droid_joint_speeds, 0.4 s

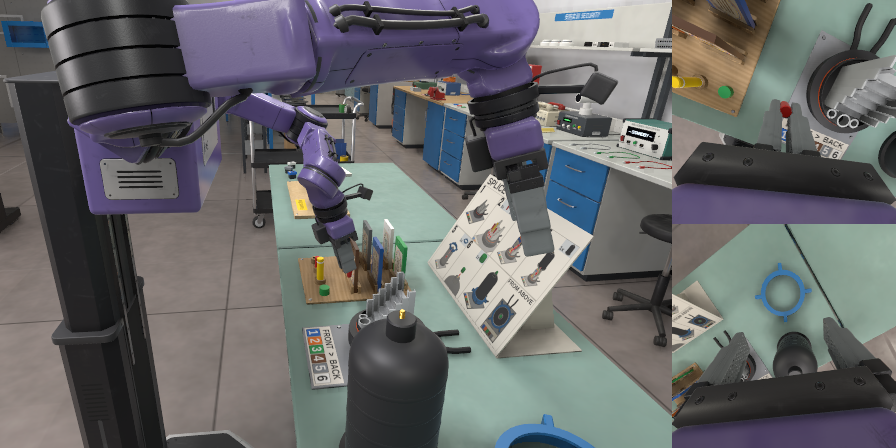R joints 143 72 45 104 63 95 19, 532 -416 395, 32 -12 -94, -35 -94 0, 94. L joints 66 19 85 111 11 113 72, 394 0 138, 28 9 -96, 27 -96 -1, 12. Torso joints 840. Base. Camera 250 -860 583, 13 92 -38, 99 -13 2

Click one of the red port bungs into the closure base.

[0.01, -0.01, 0.00, 0.00, 0.00, 0.01, 0.00, 0.00, -0.11, -0.57, 0.03, -0.67, -0.03, -0.06, -0.03, 1.00, -0.004, 0.000, 0.000, 0.000]
